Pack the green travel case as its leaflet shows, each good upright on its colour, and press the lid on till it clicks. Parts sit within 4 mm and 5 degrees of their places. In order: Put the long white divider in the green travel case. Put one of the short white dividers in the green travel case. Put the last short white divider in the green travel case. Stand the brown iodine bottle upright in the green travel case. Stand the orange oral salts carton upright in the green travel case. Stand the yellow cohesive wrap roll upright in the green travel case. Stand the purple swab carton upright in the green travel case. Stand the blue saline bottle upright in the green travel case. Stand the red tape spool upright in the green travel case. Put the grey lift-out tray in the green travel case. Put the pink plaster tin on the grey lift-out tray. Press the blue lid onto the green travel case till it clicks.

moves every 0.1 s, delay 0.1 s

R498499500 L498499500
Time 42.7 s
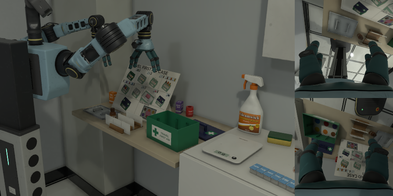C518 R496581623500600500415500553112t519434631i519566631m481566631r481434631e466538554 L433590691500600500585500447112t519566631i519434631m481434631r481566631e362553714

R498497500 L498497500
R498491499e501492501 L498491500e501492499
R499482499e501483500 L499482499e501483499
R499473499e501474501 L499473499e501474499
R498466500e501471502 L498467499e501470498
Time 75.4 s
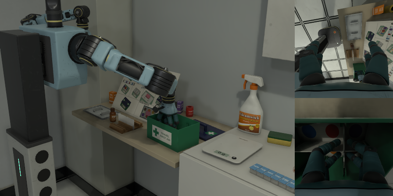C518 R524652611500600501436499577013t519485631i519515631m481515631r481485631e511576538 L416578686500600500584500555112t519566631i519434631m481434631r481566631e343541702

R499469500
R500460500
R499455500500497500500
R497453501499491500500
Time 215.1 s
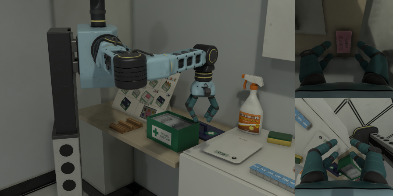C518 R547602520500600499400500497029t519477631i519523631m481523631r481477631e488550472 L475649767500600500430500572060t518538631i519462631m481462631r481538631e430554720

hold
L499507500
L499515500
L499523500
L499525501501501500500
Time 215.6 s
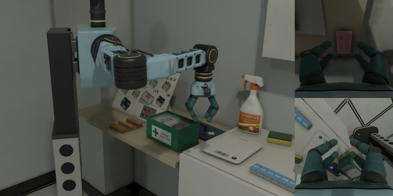C518 R547602520500600499400500497029t519477631i519523631m481523631r481477631e488550472 L475651767500600500430500572060t518538631i519462631m481462631r481538631e431554720

L499525501e520508500
L499522500e515510499
L499515499
hold
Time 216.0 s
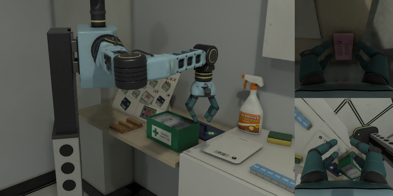C518 R548602520500600499400500497029t519477631i519523631m481523631r481477631e488550472 L476659768500600500431500572060t518538631i519462631m481462631r481538631e438557721

hold
Lt500494500i500506500m500506500r500494500
Lt500488500i500512500m500512500r500488500
Lt500488500i500512500m500512500r500488500
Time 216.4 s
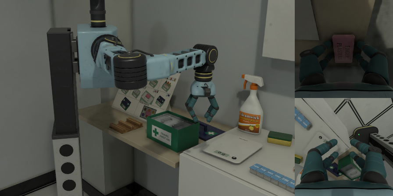C518 R547602520500600499400500497029t519477631i519523631m481523631r481477631e488550472 L475661768500600500431500572058t518537631i519463631m481463631r481537631e439558721

Lt500495500i500504500m500504500r500496500
Lt500498500i500506499m500505499r500495499
Lt500493498i500513497m500512497r500488497
Lt500490498i500518496m500517496r500483496
Li500517496r500484496
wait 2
L500485499
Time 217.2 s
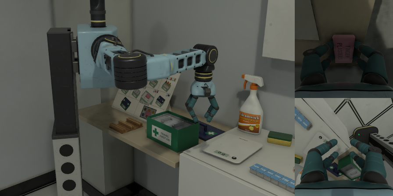C518 R547602520500600499400500497029t519477631i519523631m481523631r481477631e488550472 L475661768500600500431500572043t518529631i519470631m481470631r481529631e439558721

L501469498500499500500
L504448496
L506434493500498500500
L508424492500497500500
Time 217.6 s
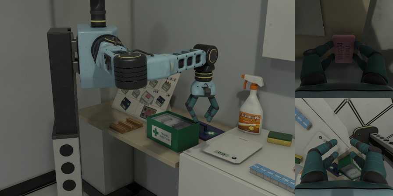C518 R547602520500600499400500497029t519477631i519523631m481523631r481477631e488550472 L477651767500600500430500572043t518529631i519470631m481470631r481529631e433555721

L509421492500497500500
L509420492499497500500
L509420492499497500500
L509420491499497500500
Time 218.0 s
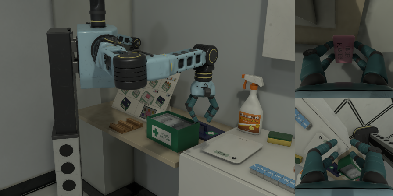C518 R547602520500600499400500497029t519477631i519523631m481523631r481477631e488550472 L480624765500600501428500569043t518529631i519470631m481470631r481529631e422551718

L509422490e499498501
L511429483499501501500e503500502
L513440473499505501500e504501501
L517456458499510501500e502500501
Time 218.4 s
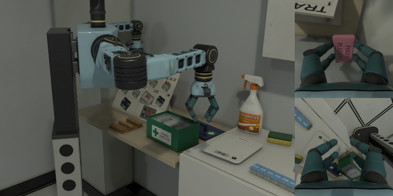C518 R547602520500600499400500497029t519477631i519523631m481523631r481477631e488550472 L483599761501600501427500568043t518529631i519470631m481470631r481529631e420550718

L519471445500516501500
L521483434500521500500
L522491427499524500500
L523495423498525500500
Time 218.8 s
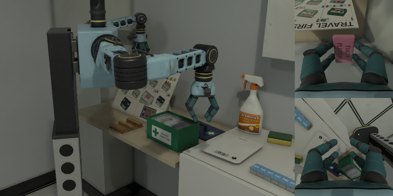C518 R547602520500600499400500497029t519477631i519523631m481523631r481477631e488550472 L490590743500600502441499581043t518529631i519470631m481470631r481529631e419550718

L524496421498525501500
L524496421498526501500
L524496421499526500500
L523497422499526500500
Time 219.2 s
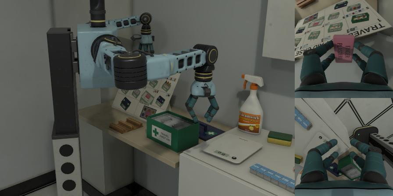C518 R547602520500600499400500497029t519477631i519523631m481523631r481477631e488550472 L499588717500600501466499594043t518529631i519470631m481470631r481529631e423549719

L523497422498526500500
L523497422498526500500
Re500500501 L524497421498526500500e559494501
L524496421498526500500
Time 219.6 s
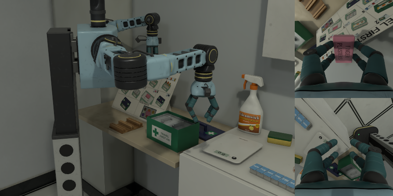C518 R547602520500600499400500497029t519477631i519523631m481523631r481477631e488550472 L508587692500600501495499600043t518529631i519470631m481470631r481529631e437548721

L524496422499526500500
L523496422499526500500
L522497422499525500500
L521501423499525500500e570491469
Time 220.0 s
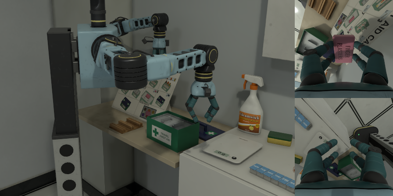C518 R548603520500600499400500497029t519477631i519523631m481523631r481477631e488550472 L516586666500600501525499597043t518529631i519470631m481470631r481529631e460546719

L520506425498524500500
L517518430498522500500
L513530435498520499500
L509544441499517499500
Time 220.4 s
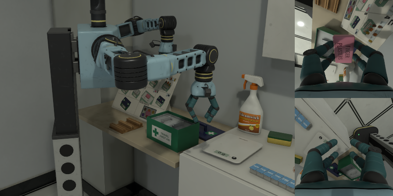C518 R548603519500600499400500497029t519477631i519523631m481523631r481477631e488550472 L524589642499600501549500587043t518529631i519470631m481470631r481529631e482543708

L507553445499515499500
L505559448499514499500
L504561448499514499500
L504561449499514499500
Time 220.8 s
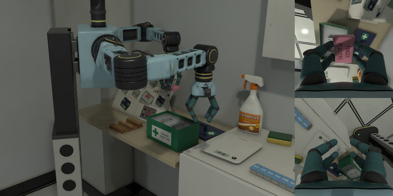C518 R548603519500600499400500497029t519477631i519523631m481523631r481477631e488550472 L527606623499600501564500577043t518529631i519470631m481470631r481529631e496550695

L504559451499513499500
L503550459499511499500
L501539468499509499500
L500523481
